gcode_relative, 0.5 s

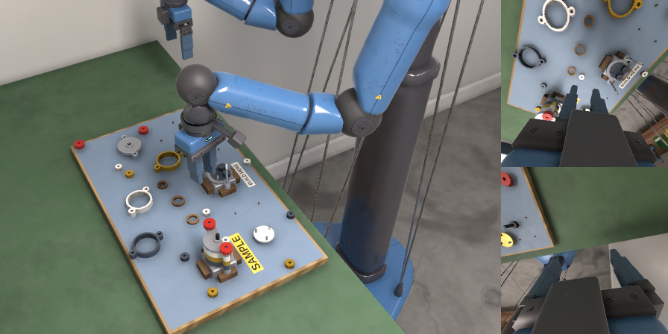R 288 -408 150, 0 0 -100, 0 -100 0, 94. L 440 52 143, 0 -1 -100, -95 -32 0, 28. Base. Camera 779 864 1004, -35 -63 -70, -87 49 0

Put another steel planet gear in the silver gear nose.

T2 G91 G1 X76.5 Y70.2 Z-48.8 A0.3 B0.0 C17.8 S27.7
